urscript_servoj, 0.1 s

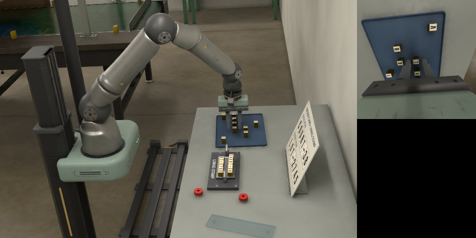R joints 5 39 33 105 -29 45 132, 517 176 33, 0 0 -100, -100 -4 0, 30. Torso joints 464. Base. Camera 596 -1552 977, -15 87 -46, 99 12 -9
servoj([0.0860, 0.6822, 0.5789, 1.8361, -0.5129, 0.7775, 2.2973])
rq_move(186)
set_torso([0.464])
set_base([0.000, 0.000, 0.0000])

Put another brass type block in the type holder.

servoj([0.0820, 0.6876, 0.5735, 1.8373, -0.5171, 0.7696, 2.2999])
